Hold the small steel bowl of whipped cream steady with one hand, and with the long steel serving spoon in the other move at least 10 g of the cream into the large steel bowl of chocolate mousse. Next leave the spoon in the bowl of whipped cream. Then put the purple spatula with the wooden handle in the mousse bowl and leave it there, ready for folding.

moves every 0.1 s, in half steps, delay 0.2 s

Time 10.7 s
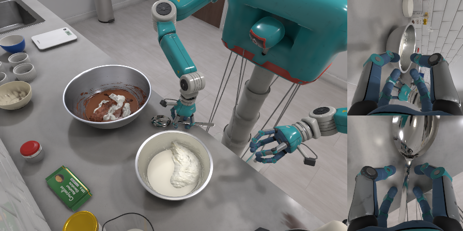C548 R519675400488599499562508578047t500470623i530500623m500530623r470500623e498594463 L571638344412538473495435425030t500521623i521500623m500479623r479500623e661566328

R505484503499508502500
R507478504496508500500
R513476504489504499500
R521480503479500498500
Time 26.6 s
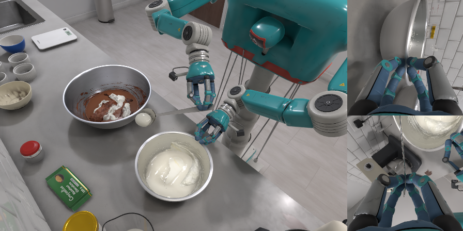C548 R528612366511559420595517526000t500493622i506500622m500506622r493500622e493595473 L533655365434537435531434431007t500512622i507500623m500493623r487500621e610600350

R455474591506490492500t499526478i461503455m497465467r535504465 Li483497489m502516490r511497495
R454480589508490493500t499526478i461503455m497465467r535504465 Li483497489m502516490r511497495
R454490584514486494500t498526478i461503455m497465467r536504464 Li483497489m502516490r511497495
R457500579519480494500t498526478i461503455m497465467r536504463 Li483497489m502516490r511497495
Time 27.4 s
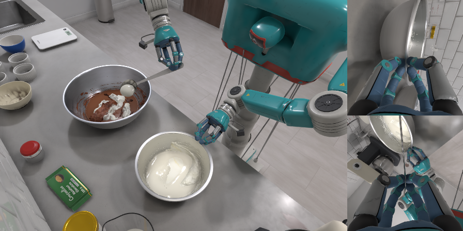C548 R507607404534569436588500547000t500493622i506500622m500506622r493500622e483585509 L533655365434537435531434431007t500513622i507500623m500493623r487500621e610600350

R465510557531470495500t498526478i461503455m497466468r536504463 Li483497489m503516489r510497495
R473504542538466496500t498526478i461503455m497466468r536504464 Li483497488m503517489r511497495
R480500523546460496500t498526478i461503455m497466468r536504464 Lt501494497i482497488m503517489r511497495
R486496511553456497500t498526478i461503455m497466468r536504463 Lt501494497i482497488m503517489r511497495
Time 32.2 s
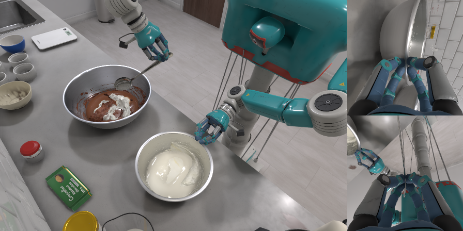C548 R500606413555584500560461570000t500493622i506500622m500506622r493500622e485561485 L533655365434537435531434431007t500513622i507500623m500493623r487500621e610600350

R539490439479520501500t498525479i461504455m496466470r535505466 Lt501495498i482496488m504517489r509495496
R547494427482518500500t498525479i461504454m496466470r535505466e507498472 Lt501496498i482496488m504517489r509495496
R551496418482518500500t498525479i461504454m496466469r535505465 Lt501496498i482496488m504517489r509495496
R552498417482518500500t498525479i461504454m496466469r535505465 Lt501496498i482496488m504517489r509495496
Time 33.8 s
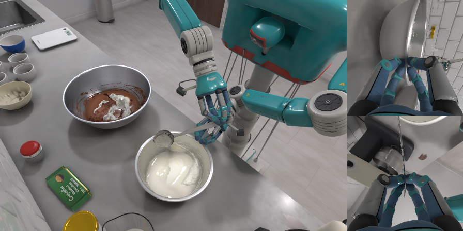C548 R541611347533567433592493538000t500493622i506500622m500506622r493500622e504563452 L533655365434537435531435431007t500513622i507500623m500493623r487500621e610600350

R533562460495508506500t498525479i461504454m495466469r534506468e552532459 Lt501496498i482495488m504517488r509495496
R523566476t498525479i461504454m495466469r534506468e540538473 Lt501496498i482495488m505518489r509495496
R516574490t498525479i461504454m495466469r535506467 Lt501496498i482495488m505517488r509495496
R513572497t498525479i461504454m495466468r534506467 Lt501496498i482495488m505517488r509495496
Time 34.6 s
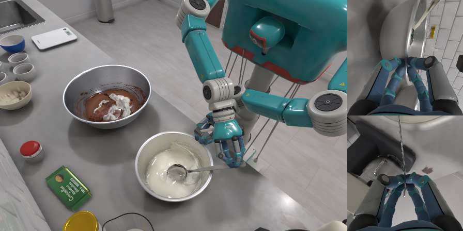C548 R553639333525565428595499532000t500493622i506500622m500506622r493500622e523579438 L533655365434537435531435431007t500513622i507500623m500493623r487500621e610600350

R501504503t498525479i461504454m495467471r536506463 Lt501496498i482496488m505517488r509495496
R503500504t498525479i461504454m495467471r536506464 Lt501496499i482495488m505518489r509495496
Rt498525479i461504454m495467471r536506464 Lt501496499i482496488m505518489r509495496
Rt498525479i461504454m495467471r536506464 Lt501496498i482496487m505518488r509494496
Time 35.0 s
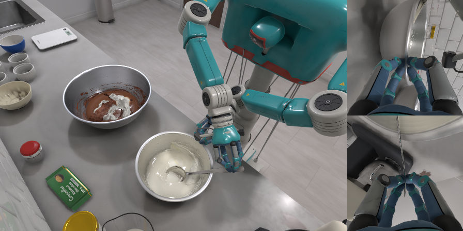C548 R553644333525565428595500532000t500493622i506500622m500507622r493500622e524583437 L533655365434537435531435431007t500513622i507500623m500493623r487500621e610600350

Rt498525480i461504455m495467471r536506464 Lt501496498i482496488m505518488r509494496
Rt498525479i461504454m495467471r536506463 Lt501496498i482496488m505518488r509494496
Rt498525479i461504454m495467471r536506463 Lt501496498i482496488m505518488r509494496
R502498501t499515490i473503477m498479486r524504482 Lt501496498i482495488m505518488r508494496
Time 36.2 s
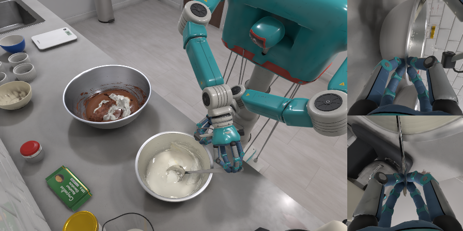C548 R553644333525565428595499532010t500488622i511500623m500511622r488500622e524583437 L533655365434537435531435431007t500513622i507500623m500493623r487500621e610600350

Rt500499501 Lt501496498i482495488m505518488r508495496
Lt501496498i482495488m505518488r508495496
Rt500501500 Lt501496498i482495488m505518488r508495496
Lt501496498i482495488m505518488r508495496
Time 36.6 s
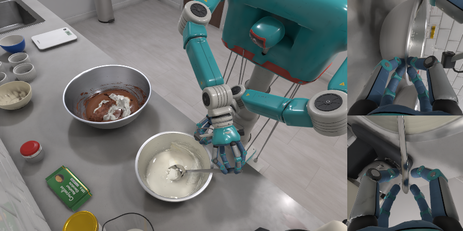C548 R554644333525565428595499532031t500477623i522500623m500522623r478500623e524583437 L533655365434537435531434431007t500513622i507500623m500493623r487500621e610600350

Lt501496498i482495488m505518488r509495496
Lt501496498i482495488m505518488r509495496
R501496503 Lt501496498i482495488m505518488r508495496
R499492506 Lt501496498i482495488m505518488r508495496
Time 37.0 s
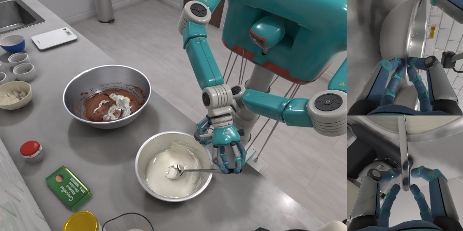C548 R553644333525565428595499532031t500478623i522500623m500522623r478500623e524583437 L533655365434537435531435431007t500513622i507500623m500493623r487500621e610600350

R497484514 Lt501496498i482495488m505518488r509495496
R496468522502500501500t500492500i507500500m500508500r493500500e477454506 Lt501496498i482495488m505518488r509495496
R495450529504502502500e472434511 Lt501496498i482495488m505518488r508495496
R494430530506502501500e472422515 Lt501498499i489497494m503510494r505497498e500500500
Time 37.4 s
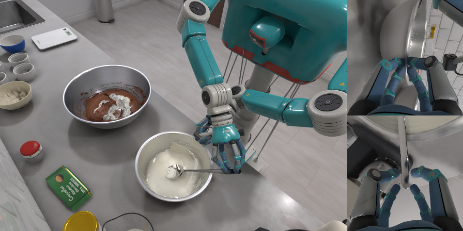C548 R553643334524565428595499532031t500478623i522500623m500522623r478500623e522581438 L533655365434537435531435431007t500513622i507500623m500493623r487500621e610600350

R493414532509504500500m500503500 Lt500499500i499500500m500501500r501500500
R488414539511504501500i502500500 Lt500501500i501500500m500499500r499500500
R476434548511504501500 Lt500503500i502500500m500498500r497500500
R461460561513504502500 Lt500504500i503500499m500497499r496500500
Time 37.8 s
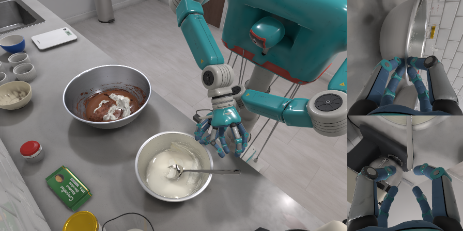C548 R551629340523568430595499530046t500470623i529500623m500529623r471500624e517565441 L533655365434537435531434431008t500513622i508500623m500492623r487500621e610600350

R449488575513504502500e455460551 Lt500508500i510500499m500490499r491500500
R441504583511504501500e451470558 Lt500509501i517500499m500483499r489500501
R438510585511504501500e451478563 L504494504t500506501i516500499m500483499r493500501
R438512585513504502500 L511492510i508500500m500492500r497500501
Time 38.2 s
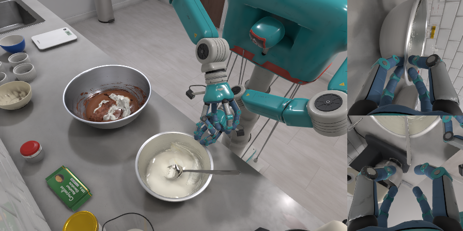C548 R542620353519574436596498526046t500470623i530500623m500530623r471500624e508553451 L533655365434537435531434431017t500518622i512500623m500488623r483500621e610600350

R439512584513502502500 L519488516i502500501
R438512585513502502500 L527484522i499500501m500502501r500500501
R438510585511504501500e466490570 L539482526500504500500
R438510585510504503500 L553480519500508500500
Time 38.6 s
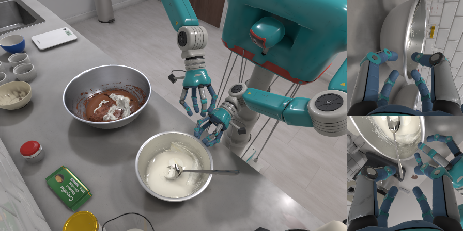C548 R528623371517580442597497523046t500470623i530500623m500530623r471500624e497550465 L535653367434537435531434431036t500524623i526500623m500474623r476500623e610600350

R441510584512504504500 L566478506500514500500
R439512584513504502500 L575480497500520500500e546470456
R439512584511504501500 L580480492500522500500e554464453
R438512585513504502500 L577480493500520500500e554464458
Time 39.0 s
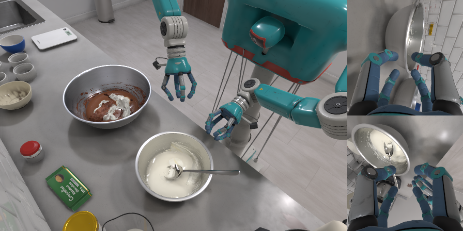C548 R513626390514585448598497520046t500470623i530500623m500530623r471500624e489548481 L546650371430538440526435429035t500524623i525500623m500476623r476500623e615598345

R438510585513504502500 L565484494500518500500
R438512585513504502500e493502568 L545488495500512500500
R440512586513506502500e498498564
R441512584514506503500e500500558
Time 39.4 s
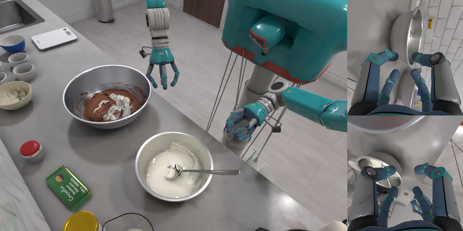C548 R499629408511589456599496516046t500470623i530500623m500530623r471500624e485549497 L562646369421538451515435426035t500524623i525500623m500476623r476500623e627590336

R441514587517506502500e501504552
R443514588519506503500e504502551 L502498501
R446514587519506503500e505500545
R446514587519508503500e506502543
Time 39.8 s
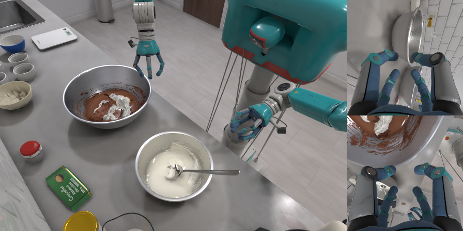C548 R485633428508593465599496512046t500470623i530500623m500530623r471500624e485549511 L564646369420538453513435425035t500524623i525500623m500476623r476500623e629589335

R443514588519508503500e507504541
R443516588519506503500e507502535
R443514588519506503500
R445512589518508504500
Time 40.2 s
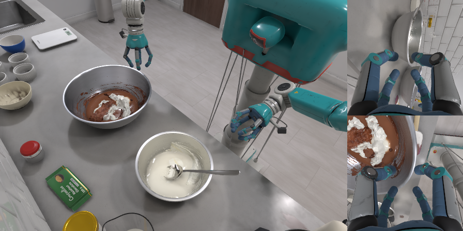C548 R473636445505597477600497507046t500470623i530500623m500530623r471500624e486550521 L564645369420538453513435425035t500524623i525500623m500476623r476500623e629589335

R446514587518508504500
R446518583517506502500
R446526574515504501500e498512504
R450538560510504503500e493516492
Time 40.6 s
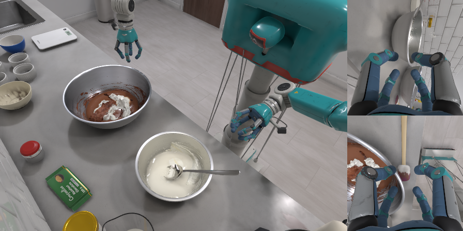C548 R459640467501600492600499500046t500470623i530500623m500530623r471500624e488551528 L564646369420538453513435425035t500524623i525500623m500476623r476500623e629589335

R455552542505502503500
R460558532
R468550520
R478534514
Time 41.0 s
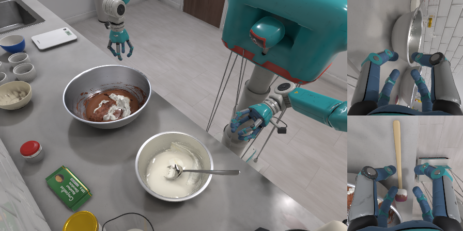C548 R447649480500600500600500497046t500470623i530500623m500530623r471500624e486556527 L564645369420538453513435425035t500524623i525500623m500476623r476500623e629589335

hold
R499500502
hold
hold
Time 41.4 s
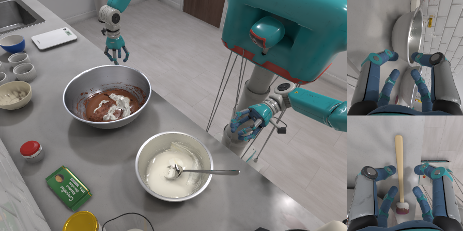C548 R442658483500600500600500498046t500470623i530500623m500530623r471500624e485561524 L564646369421538453513435425035t500524623i525500623m500476623r476500623e629589335

R501510494
R502526487
R503538481
R501544480
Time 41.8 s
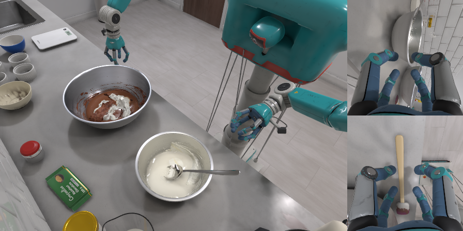C548 R442659483500600500600500498046t500470623i530500623m500530623r471500624e484562524 L564645369420538453513435425035t500524623i525500623m500476623r476500623e629589335

R503544486
R502540492e494526475
R502530496
R500520500
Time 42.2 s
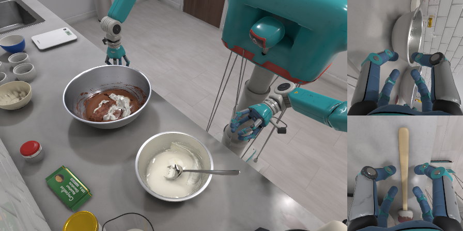C548 R442669479500600500600500498046t500470623i530500623m500530623r471500624e483569518 L564646369421538453513435425035t500524623i525500623m500476623r476500623e629589335

R500508500
R502500501
hold
hold
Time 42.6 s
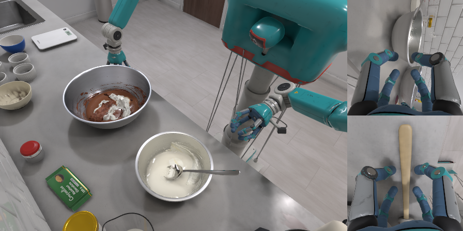C548 R442674478500600500600500498046t500470623i530500623m500530623r471500624e482572515 L564646369421538453513435425035t500524623i525500623m500476623r476500623e629589335

R502500501
R502502501
R502504501
R502504501
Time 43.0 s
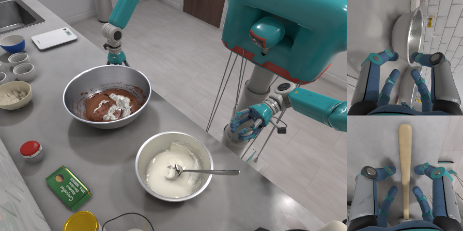C548 R442674478500600500600500498046t500470623i530500623m500530623r471500624e482572515 L564646369421538453513435425035t500524623i525500623m500476623r476500623e629589335

R500504500
R499504502
R501506503r499500500
R500498500
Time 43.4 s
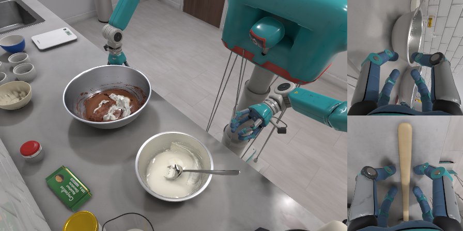C548 R442676478500600500600500498046t500470623i530500623m500530623r471500623e482573515 L564646369421538453513435425035t500524623i525500623m500476623r476500623e629589335

R501498503
hold
R501498503
hold
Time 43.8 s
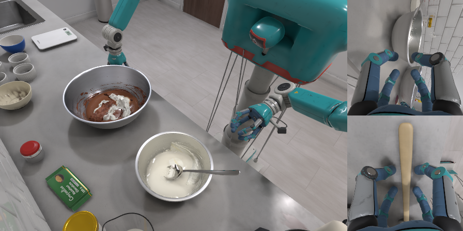C548 R442676478500600500600500498046t500470623i530500623m500530623r471500623e482573515 L564646369421538453513435425035t500524623i525500623m500476623r476500623e629589335

hold
R502500501
R502504501t500504500i496500500m500496500r504500500
Rt500505500i495500500r505500500
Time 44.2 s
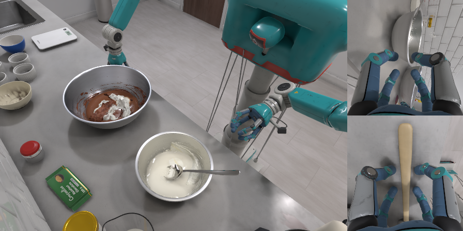C548 R442676478500600500600500498046t500470623i530500623m500530623r470500623e482573515 L564646369420538453513435425035t500524623i525500623m500476623r476500623e629589335

Rt500505500m500496500
Rt500505500i495500500m500495500r505500500
Rt500505500i495500500r505500500
Rt500505500m500496500r505500500
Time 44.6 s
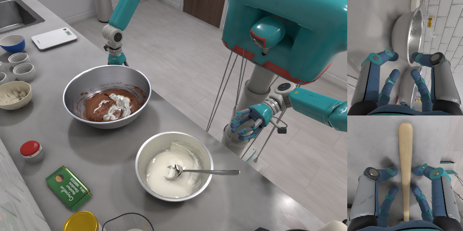C548 R442676478500600500600500498038t500475623i527500623m500526623r473500623e482573515 L564645369420538453513435425035t500524623i525500623m500476623r476500623e629589335

Rt500505500i495500500m500495500r505500500
Rt500505500r505500500
Rt500505500i495500500m500495500r505500500
Rt500500499i495500500m500495500r505500500
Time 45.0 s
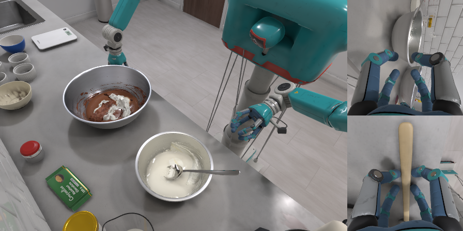C548 R442676478500600500600500498028t500481623i523500623m500522623r477500623e482573515 L564646369420538453513435425035t500524623i525500623m500476623r476500623e629589335

Rt500499500i501500500m500500499r505500500
R501504503i501500500m500501500r505500500
Rr503500500
Rt500511495i483500493m500483493r516500492
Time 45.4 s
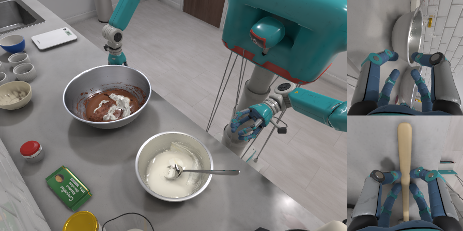C548 R442676478500600500600500498024t500482623i520500623m500520623r482500623e482573515 L564646369420538453513435425035t500524623i525500623m500476623r476500623e629589335

Rt500522487i468500480m500468480r529500479
Rt500528480i461500468m500461468r537500467
Rt500523483i465500472m500464471r534500471
Ri468500475m500468475r534500470
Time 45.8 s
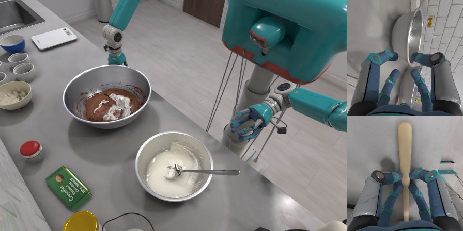C548 R442676478500600500600500498017t500486621i517500622m500517622r487500622e482574515 L564646369420538453513435425035t500524623i525500623m500476623r476500623e629589335

Rr534500470
hold
hold
R501496503
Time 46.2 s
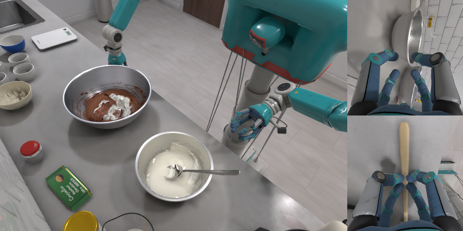C548 R442676478500600500600500498010t500489620i512500620m500512620r488500621e482574515 L564646369420538453513435425035t500524623i525500623m500476623r476500623e629589335

R501488503
R502482501
R503478499i471499477m499471477r533500470
R502484501m499471476
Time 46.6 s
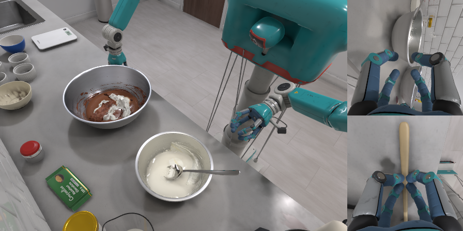C548 R442675478500600500600500498009t500489620i511500620m500511620r488500621e482573515 L564646369421538453513435425035t500524623i525500623m500476623r476500623e629589335

Ri471499477m498471476
Ri472499477m498471476r533499469
Ri472499477m498471476r534499469
R502496501500498500500t499520485i472499477m498471476r534499469
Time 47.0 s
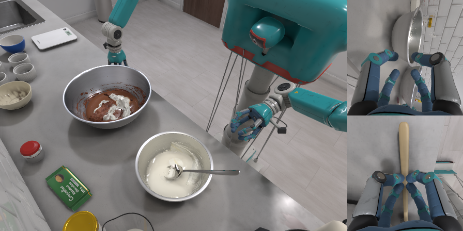C548 R442673478500600500600500498009t500489620i511500620m500511620r488500621e483571516 L564646369421538453513435425035t500524623i525500623m500476623r476500623e629589335

R502492501500492500500t499520485i472499477m498471477r534499469
R502486501500484500500i472499478m497471477r534499469
R502482501498478499500t499520485i472499477m497471476r534499468
R502480501498474499500t499520485i472499477m497471476r534499468
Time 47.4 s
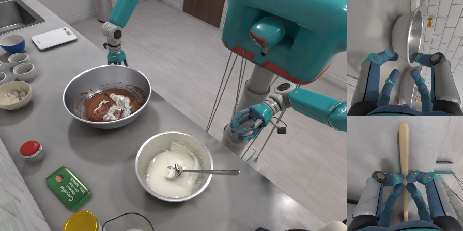C548 R442672478500600500600500500009t500489620i511500620m500511620r488500621e483571516 L564646369421538453513435425035t500524623i525500623m500476623r476500623e629589335

R502478501500470500500t499521485i472499478m497471477r534499468
R500474500500470500500t499521485i472499478m497471477r534499468
R500460500499476497500t499521485i472499478m497471477r534499468e502478505
R502444501496480494500t499520485i472499478m497471477r534499467
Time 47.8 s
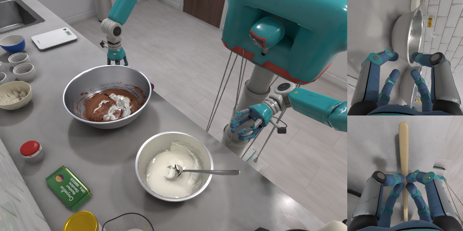C548 R442669478500600500598500520009t500489620i511500620m500511620r488500621e483569519 L564646369421538453513435425035t500524623i525500623m500476623r476500623e629589335

R502426501495486493500t499520485i472498478m497471477r534499467
R502412501495492491500t499520485i472498478m497471477r534499467
R493408496496496494500t499521485i472498478m496471477r535499467
R482416487496500498500t499521485i472498478m496471477r535499466
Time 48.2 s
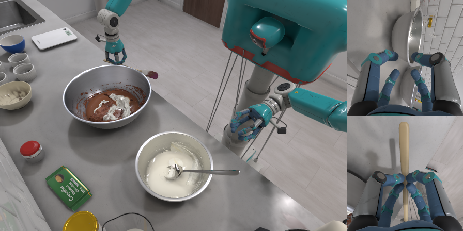C548 R442660478503600499594498534009t500489620i511500620m500511620r488500621e484564522 L564646369421538453513435425035t500524623i525500623m500476623r476500623e629589335

R461430470496504509500t499521485i472498479m496471477r535499467e500478482
R443442458496510518500t499521485i473498479m496471477r534499467e495482464
R432448449496516522500t499521485i473498479m496471477r534498467e492492454
R429454445497516525500t499521485i473498479m496472477r534498467e490498444
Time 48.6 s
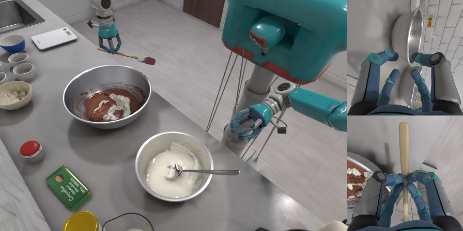C548 R438640475503600495594499535009t500489620i511500620m500511620r489500621e485558523 L564646369421538453513435425035t500524623i525500623m500476623r476500623e629589335

R434458449498516526500t499521484i473498479m496472477r534498467e493496443
R442464456503516526500t499521484i473498479m496472477r534498467
R455476464510516525500t499521485i473498480m496472478r534498467
R468488475516516526500t499521484i473498479m495472477r534498466
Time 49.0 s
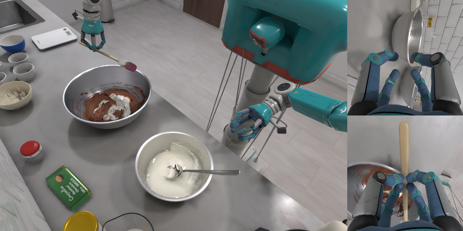C548 R422630463485599494596516524009t500489620i511500620m500511620r489500621e484556511 L564646369421538453513435425035t500524623i525500623m500476623r476500623e629589335

R475490483518514527500t499521485i473498480m495472478r534498467
R480494486521514526500t499521485i473498480m495472478r534498467
R483498485522514524500t499521485i473498480m495472478r534498467
R487504485520512523500t499521484i474498480m495472478r534498466
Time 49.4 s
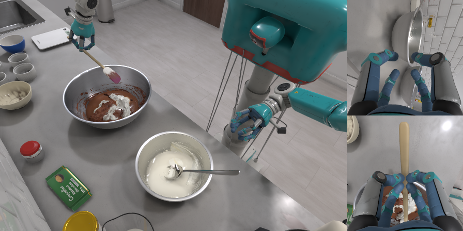C548 R413627456465594507593533516009t500489620i511500620m500511620r489500621e484556500 L564646369421538453513435425035t500524623i525500623m500476623r476500623e629589335

R497522483518510522500t499521484i474498480m495472478r534498466
R506538483517506520500t499521484i474498480m495472478r534498466
R511544487513502515500t499521484i474498480m495472478r534498466
R511540492509500509500t498521484i474498480m495472478r534498466
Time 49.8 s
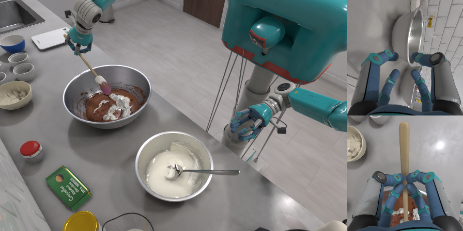C548 R410628453452585522588546513009t500489620i511500620m500511620r489500621e485558489 L564646369421538453513435425035t500524623i525500623m500476623r476500623e629589335

R508530497504500504500t498521484i474498481m495472478r534498466
R504518502t498521484i474497481m494472478r534498466
R501508503t498521484i474497481m494472479r534498466
R502500501t498521484i474497481m494472478r535498465
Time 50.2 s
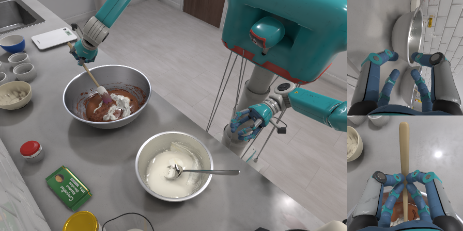C548 R412638451444577530583554516009t500489620i511500620m500511620r489500621e486564483 L564646369421538453513435425035t500524623i525500623m500476623r476500623e629589335

Rt498521484i475497481m494472478r535498465
Rt498521484i475497482m494473479r534498466
Rt498521484i475497482m494473479r534498466
Rt498521484i475497482m494473479r535498465
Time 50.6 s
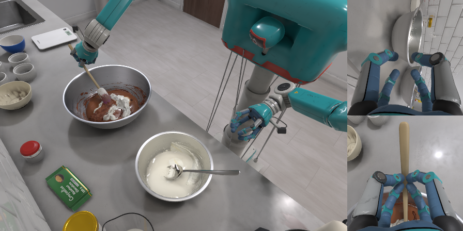C548 R412639451444577530583554516009t500489620i511500620m500511620r489500621e486565483 L564646369421538453513435425035t500524623i525500623m500476623r476500623e629589335

Rt498521484i475497482m494473479r535498465
Rt498521484i475497482m494473479r535498465
R502500501t498521484i475497482m494473479r535498465
R503504499t498520485i476498484m495473480r534498467
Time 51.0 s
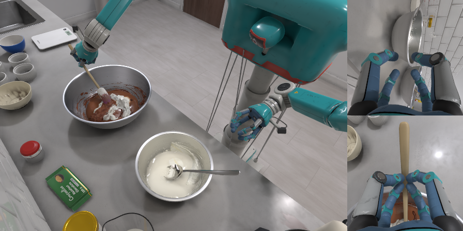C548 R412639451444577530583554516009t500489620i511500620m500511620r489500621e486565483 L564646369421538453513435425035t500524623i525500623m500476623r476500623e629589335

R503506499t499510494i488498493m498486492r519498487
R504506500t500499500i499500500m500499500r500500501
Rt500498500i501500500m500501500r498500500
Rt500497500i502500500m500502500r497500500
